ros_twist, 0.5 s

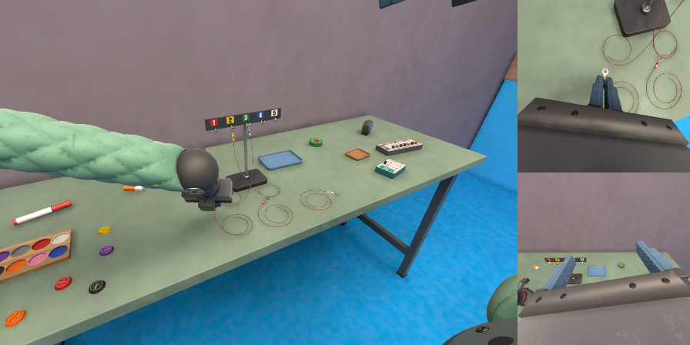R 496 -540 1376, 98 -6 -21, 0 -97 26, 110. L 650 -176 912, 50 -28 -82, -48 -88 0, 5. Camera 140 -47 1320, 76 -39 -52, -46 -89 0

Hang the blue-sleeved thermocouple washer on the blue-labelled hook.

right_twist: {linear: {x: -0.001, y: 0.000, z: 0.000}, angular: {x: 0.00, y: 0.00, z: 0.00}}
right_gripper: {position: 0.110}
left_twist: {linear: {x: 0.008, y: -0.039, z: 0.033}, angular: {x: -0.06, y: -0.14, z: 0.06}}
left_gripper: {position: 0.000}
